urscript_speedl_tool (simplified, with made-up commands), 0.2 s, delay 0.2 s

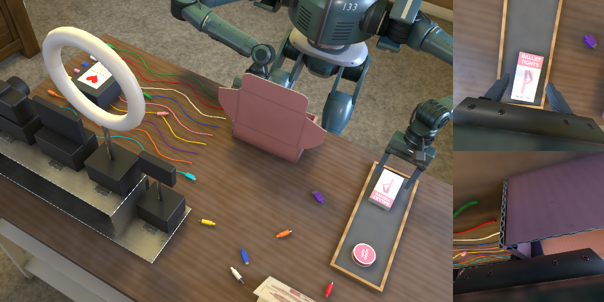R 103 978 886, -27 82 -51, 89 1 -46, 9. L 516 933 656, -16 96 -23, -83 0 56, 74. Base. Camera 1007, 5 79 61, 100 -6 0

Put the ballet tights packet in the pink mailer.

right: speedl(in_tool([0.000, 0.000, 0.000, 0.00, 0.00, 0.00]), a=5)
right: rq_move(238)
left: speedl(in_tool([-0.022, 0.003, 0.075, 0.00, 0.00, 0.00]), a=5)
left: rq_move(82)
set_base([0.000, 0.000, 0.00])
